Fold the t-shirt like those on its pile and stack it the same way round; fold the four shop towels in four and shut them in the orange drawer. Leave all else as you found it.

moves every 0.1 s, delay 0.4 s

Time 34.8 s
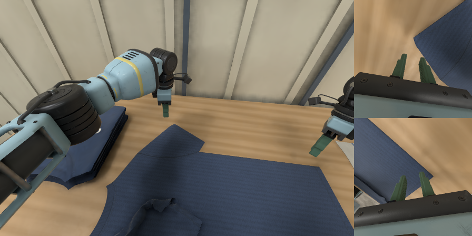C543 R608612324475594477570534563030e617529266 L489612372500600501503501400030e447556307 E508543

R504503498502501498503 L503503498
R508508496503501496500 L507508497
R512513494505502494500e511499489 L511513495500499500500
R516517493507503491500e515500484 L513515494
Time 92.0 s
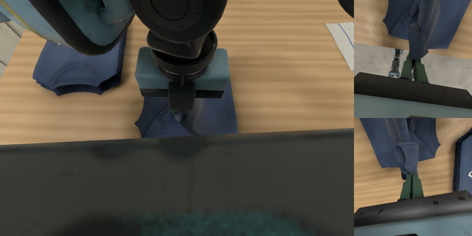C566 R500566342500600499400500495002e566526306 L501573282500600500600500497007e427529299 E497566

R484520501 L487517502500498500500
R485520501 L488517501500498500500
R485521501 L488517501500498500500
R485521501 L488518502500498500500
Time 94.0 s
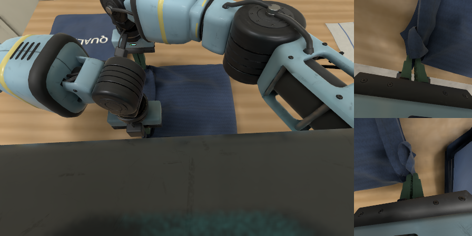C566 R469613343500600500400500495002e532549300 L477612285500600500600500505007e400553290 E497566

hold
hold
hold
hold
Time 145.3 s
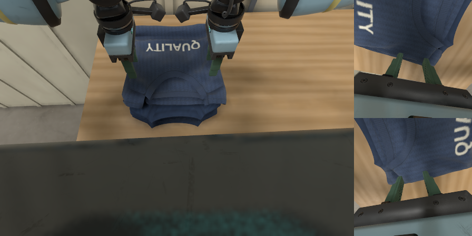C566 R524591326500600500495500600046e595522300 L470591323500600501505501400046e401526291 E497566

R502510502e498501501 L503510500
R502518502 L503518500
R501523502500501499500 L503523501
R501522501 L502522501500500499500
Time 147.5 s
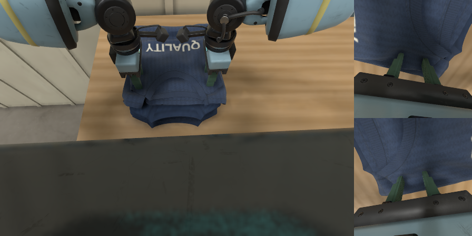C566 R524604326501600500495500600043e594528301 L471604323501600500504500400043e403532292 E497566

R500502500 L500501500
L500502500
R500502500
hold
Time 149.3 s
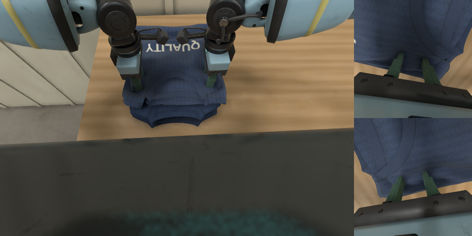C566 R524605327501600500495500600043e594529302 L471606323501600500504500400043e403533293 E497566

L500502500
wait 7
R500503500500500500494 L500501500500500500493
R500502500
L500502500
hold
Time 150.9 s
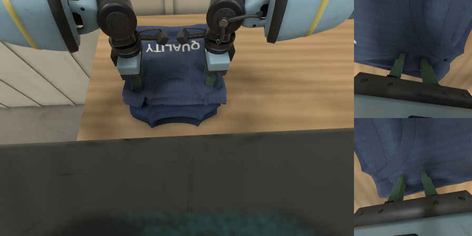C566 R524605327501600501495500600037e594529302 L471606323500600500504500400037e403533293 E497566

R501502499499500500495 L500503500500500500494
hold
R501503500500500500493 L500502500500500500494
hold
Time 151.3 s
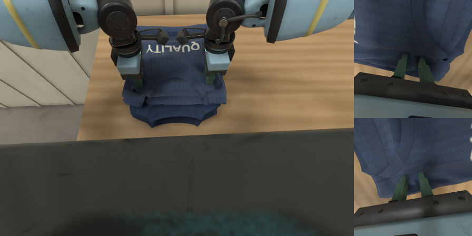C566 R524605327500600501495500600026e594529302 L471606323501600500504500400026e403533293 E497566

R501502500500500500495 L499502500500500500495
hold
R500502501499500500496 L500502500499500500497
hold
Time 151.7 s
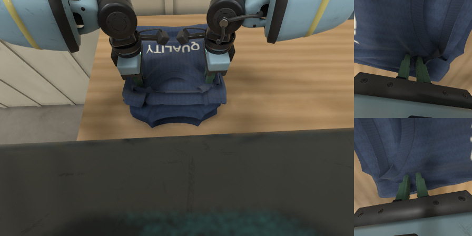C566 R524605327500600500495500600015e594529302 L472606323501600500504500400015e403533293 E497566

R501503500500500499495 L500503500500500501495
hold
R501502500 L500502500500500500500
hold
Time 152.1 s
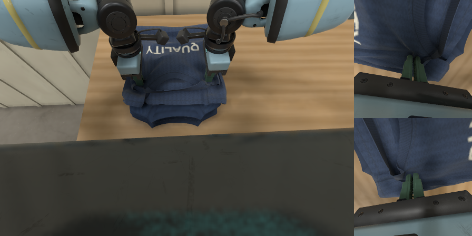C566 R524605327500600500495500600004e594529302 L472606323501600500504500400005e403533293 E497566

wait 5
R500500500 L499499500
R500496500 L499495500
R500491500 L499491500
R500487499 L499487499
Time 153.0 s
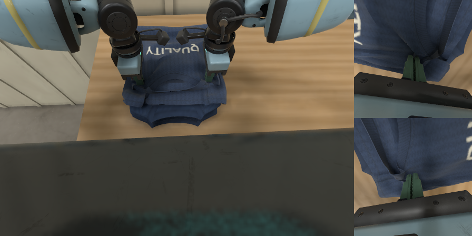C566 R524605327500600500495500600002e594529302 L472606323500600500504500400002e403533293 E497566

R500486498500500501500 L499484498
R499486497 L498484497
R499488495 L498487495
R499490492 L497489492499499500500
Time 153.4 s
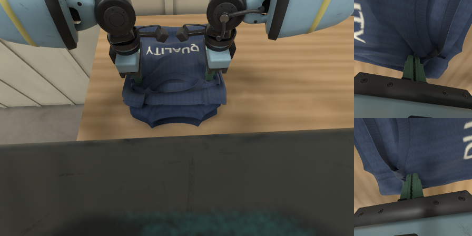C566 R524602326501600500495500600002e594528301 L471603323500600500504500400002e402532292 E497566

R499493489 L497493489
R499495486 L498496487
R499498485 L499498486
R499499485 L499498486
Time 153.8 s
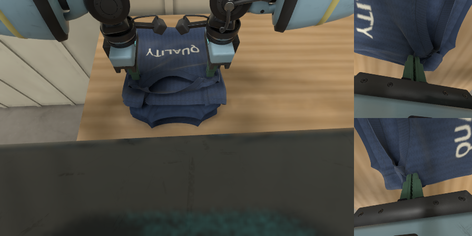C566 R524597325500600500495500600002e595525300 L470597321500600500505500400002e401529291 E497566

R499500488 L499499488e496494497
R500500492 L499500492e498495498
R500500495 L499500496e499498499
Le500501500
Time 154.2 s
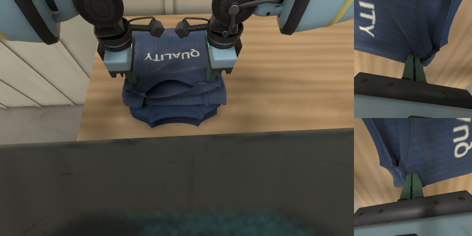C566 R523595319500600500495500600002e596524300 L470595316500600499505499400002e398528290 E497566

hold
hold
hold
hold
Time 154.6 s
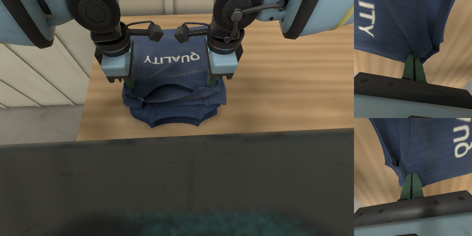C566 R523595315500600500495500600002e597523299 L469595312500600499505499400002e397526289 E497566

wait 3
R501507496 L498506498
R501513492 L497512497
R500514494 L497514498
R500511498500500500510e499502501 L499511499501500500510
R500508497 L500507498
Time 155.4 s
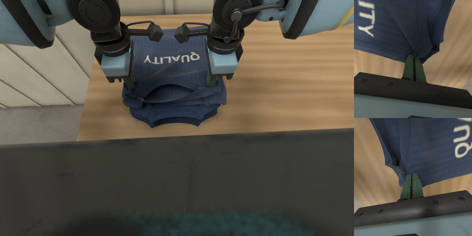C566 R523595315500600500495500600002e597523299 L469595312500600499505499400002e397527289 E497566

R501504495500500500522 L500504495500500501521
R500501494 L500501494
R500500494500500500515 L501500493500500500514
R500499494 L501499494
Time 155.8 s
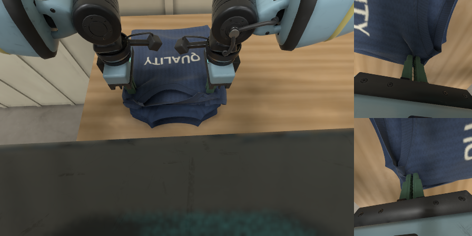C566 R523600313500600500495500600010e597525299 L468600311500600500505500400012e396529288 E497566

R500499493500500500510 L500499494500500500510
R500498494 L500498495
R500496496 L500496496
R500490497 L500490496
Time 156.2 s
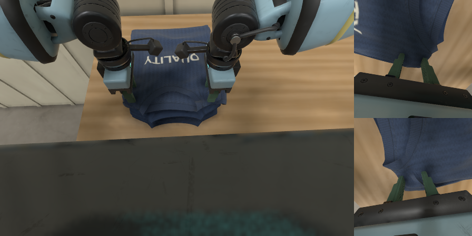C566 R523601310500600500495500600040e597525299 L468600309500600500505500400040e396530288 E497566

R500484498 L501484497
R500478499 L501478499e498487497
R500474499 L500474500e498483496
R500471500 L500472500
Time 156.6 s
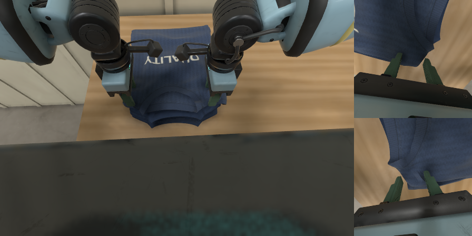C566 R523599308500600500495500600049e597525299 L468599307500600500505500400050e396529288 E497566

R500474500 L500474499
R500484500 L500483500
R500495500
hold
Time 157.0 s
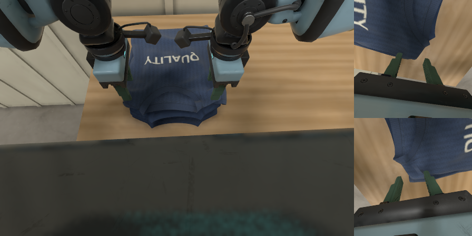C566 R524589308500600500495500600049e598520298 L469589306500600500505500400050e395524287 E497566

hold
hold
hold
B500499500
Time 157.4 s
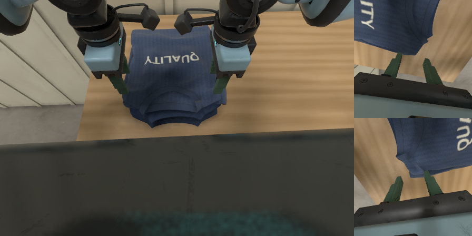C566 R524583308500600500495500600049e599517296 L469583306500600500505500400050e395521286 E497566

B500497500
R500500500 B499495500
B499494500
L500500499 B499493500
B499492500
B498491500
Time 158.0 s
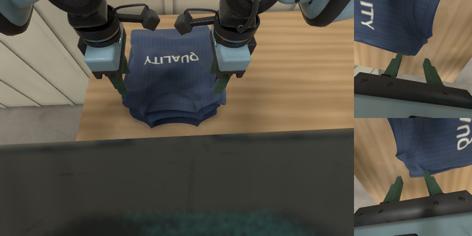C566 R524583308500600500495500600049e599517296 L469583306500600500505500400050e395521286 E497566

B498489500
B498488500
B498487500
B498485500
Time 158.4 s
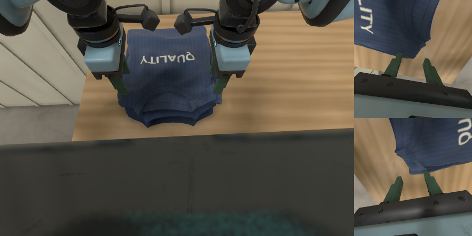C566 R524583308500600500495500600049e599517296 L469583306500600500505500400050e395521286 E497566

B498484500
B497483500
B497482499
B497481499
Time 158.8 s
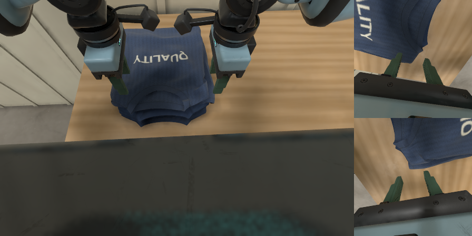C566 R524583308500600500495500600049e598517296 L468583306500600500505500400050e394521286 E497566

B497480500
B496479500
B496477500
B496476500
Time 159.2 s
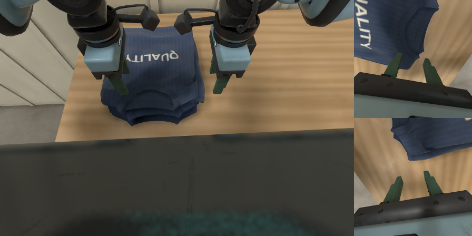C566 R524583308500600500495500600049e598517297 L469583306500600500505500400050e394521286 E497566

B496475500
B496475500
B496474500
B496472500
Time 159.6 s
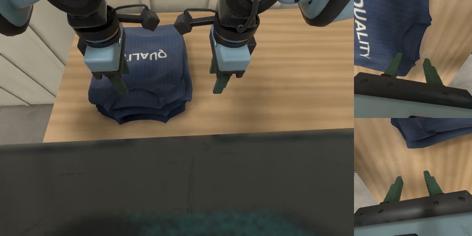C566 R524583308500600500495500600049e598517297 L469583306500600500505500400050e394521286 E497566

B496471500
B495471499
B495470499
B495469500
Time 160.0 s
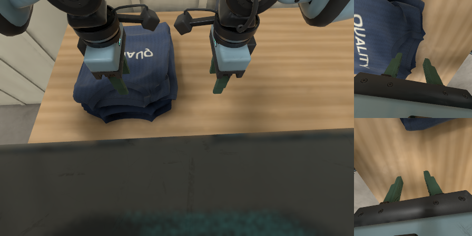C566 R524583308500600500495500600049e598517297 L469583306500600500505500400050e394521286 E497566

B495468500
B495467500
B495466500
B494466500
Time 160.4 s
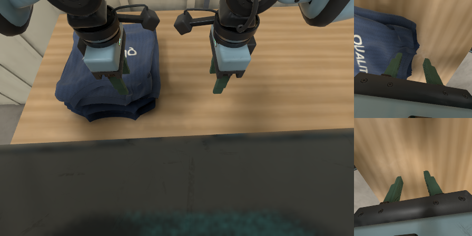C566 R524583308500600500495500600049e597517297 L469583306500600500505500400050e393521286 E497566

B494465500
B494464499
B494464499
B494463500
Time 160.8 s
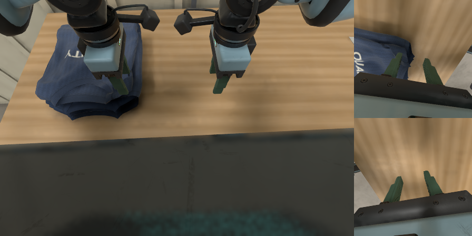C566 R524583308500600500495500600049e599517296 L468583306500600500505500400050e395521286 E497566

B494463500
B494462500
B494462500
B494461500
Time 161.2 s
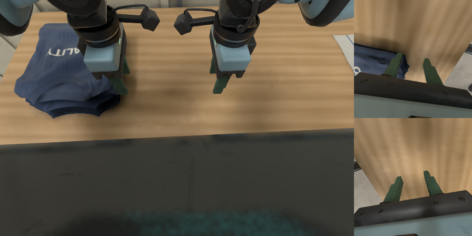C566 R523583308500600500495500600049e597517297 L468583306499600500505500400050e393521286 E497566

B494461499
B494460499
B494460500
B494460500
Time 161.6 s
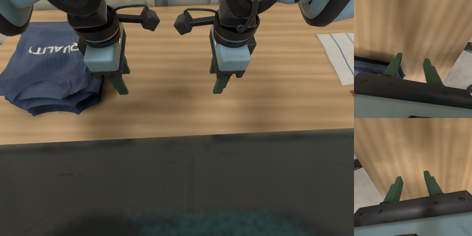C566 R523583308500600500495500600049e597517297 L468583306499600500505500400050e393521286 E497566

B493460500
B493459500
B493459500
B494459499
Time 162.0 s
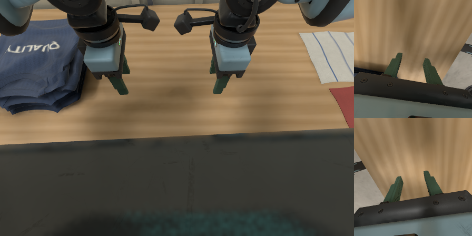C566 R523583308500600500495500600049e597517297 L468583306499600500505500400050e393521286 E497566

B494459499
B494459500
B493460500
B493460500
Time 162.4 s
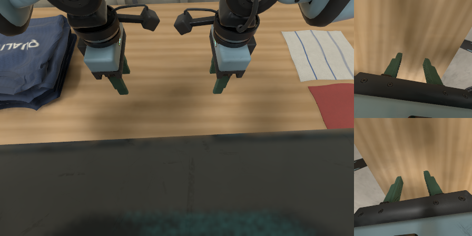C566 R523583308500600500495500600049e597517297 L468583306499600500505500400050e393521286 E497566

B493459500
B494459500
B494459499
B494460499
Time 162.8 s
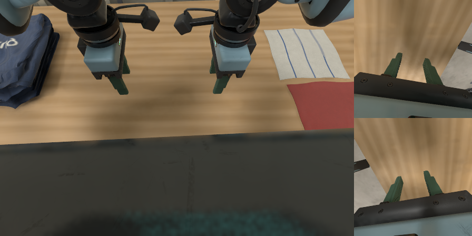C566 R523583308500600500495500600049e597517297 L468583306499600500505500400050e393521286 E497566

B493460500
B493460500
B494461500
B494461500
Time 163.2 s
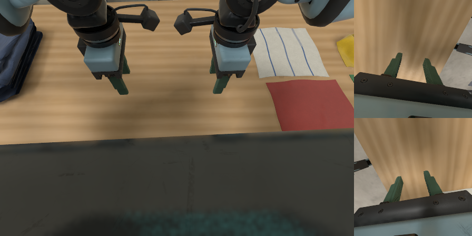C566 R523583308500600500495500600049e597517297 L468583306499600500505500400050e393521286 E497566

B494461500
B494462499
B494463499
B494463500
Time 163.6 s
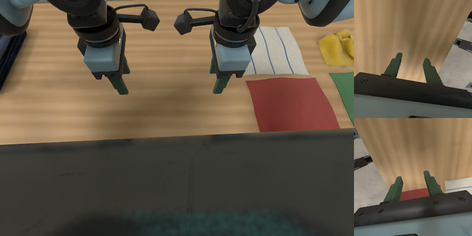C566 R523583308500600500495500600049e597517297 L468583306499600500505500400050e393521286 E497566

B494463500
B494464500
B494465500
B495465500
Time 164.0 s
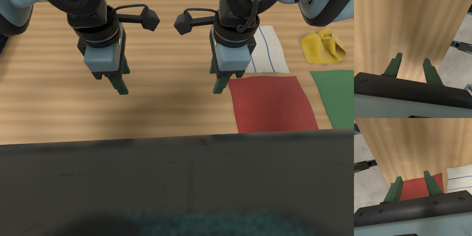C566 R523583308500600500495500600049e597517297 L468583306499600500505500400050e393521286 E497566

B495466499
B495467499
B494468500
B495468500
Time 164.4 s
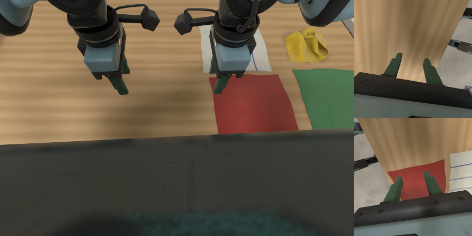C566 R523583308500600500495500600049e597517297 L468583306499600500505500400050e393521286 E497566

B495469500
B495470500
B495471500
B496472500
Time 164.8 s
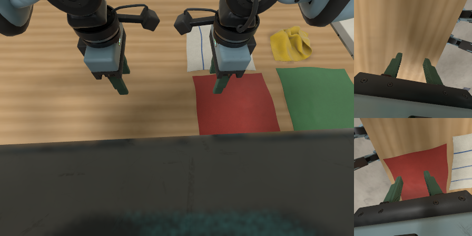C566 R523583308500600500495500600049e597517297 L468583306499600500505500400050e393521286 E497566

B496473499
B496474499
B496475500
B496476500
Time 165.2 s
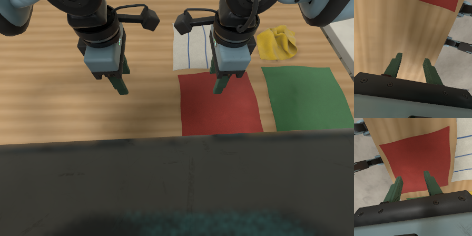C566 R523583308500600500495500600049e597517297 L468583306499600500505500400050e393521286 E497566

B496477500
B496478500
B497479500
B497480500
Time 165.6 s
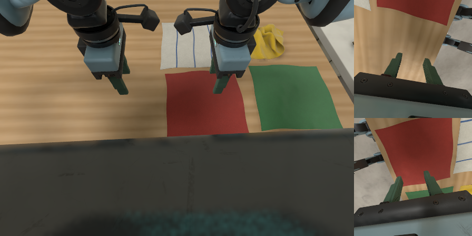C566 R523583308500600500495500600049e598517297 L468583306499600500505500400050e393521286 E497566

B497481500
B497482500
B497484500
B498485500
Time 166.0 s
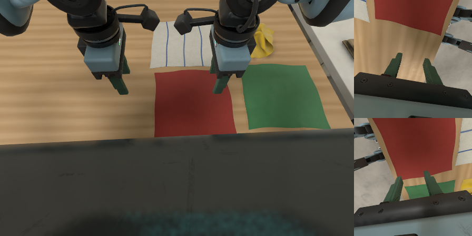C566 R523583308500600500495500600049e598517297 L468583306499600500505500400050e394521286 E497566

B498486500
B498487500
B498489499
B498490499
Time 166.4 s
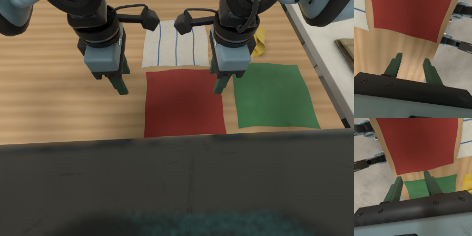C566 R523583308500600500495500600049e598517297 L468583306499600500505500400050e394521286 E497566

B499491500
B499492501
B499494500
B499495500
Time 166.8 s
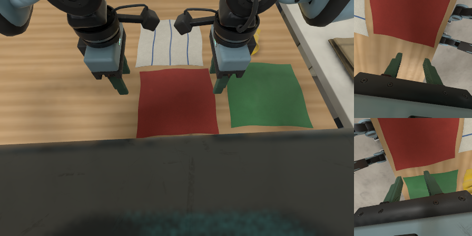C566 R523583308500600500495500600049e598517297 L468583306499600500505500400050e394521286 E497566

B499496500
B500497500
hold
hold
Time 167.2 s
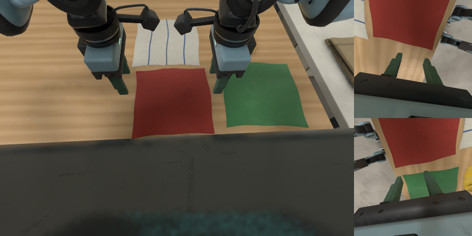C566 R523583308500600500495500600049e598517296 L468583306499600500505500400050e394521286 E497566

hold
hold
hold
hold
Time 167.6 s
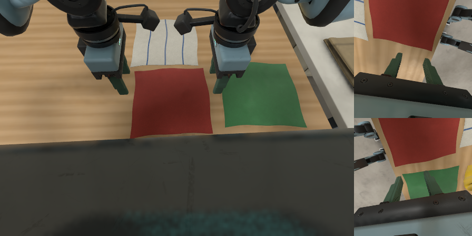C566 R523583308500600500495500600049e599517296 L468583306499600500505500400050e395521286 E497566

hold
R500501500500500500490 L500501500500500500490
R500506502 L500506502
R500512506 L499512504
R499519509 L499519506
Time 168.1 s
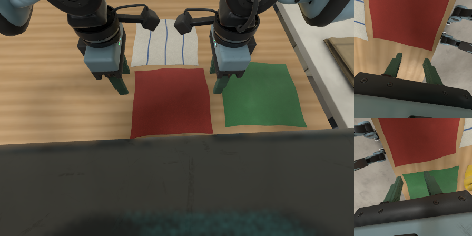C566 R523583308500600500495500600049e599517296 L468583306499600500505500400050e395521286 E497566

R499524511500499500500 L499525508500499500500
R500527512 L499527509
R500527512500499500500 L498527509500499500500
R499527512 L499527508e502511503
